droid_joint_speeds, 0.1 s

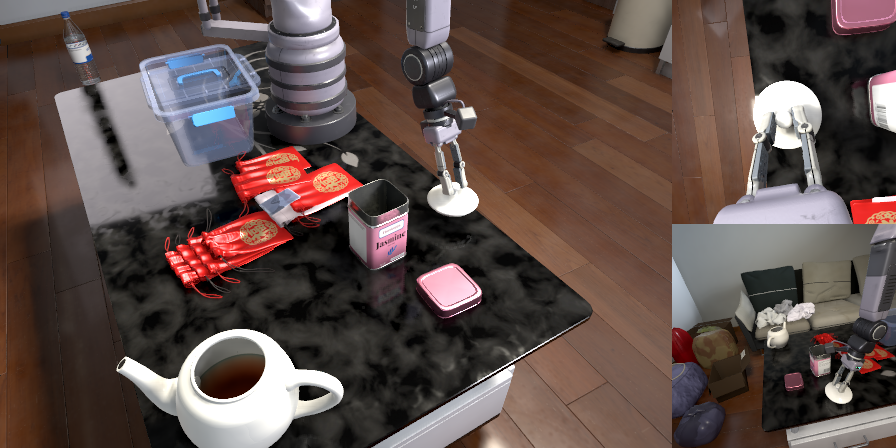R joints -55 52 124 -1 -20 1, 248 354 506, 23 33 -92, 82 -57 -1, 18. Camera 944 410 1026, -70 -27 -67, -32 95 -5

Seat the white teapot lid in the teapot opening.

[0.16, -0.65, 0.03, 0.07, 0.62, 0.09, 0.91]
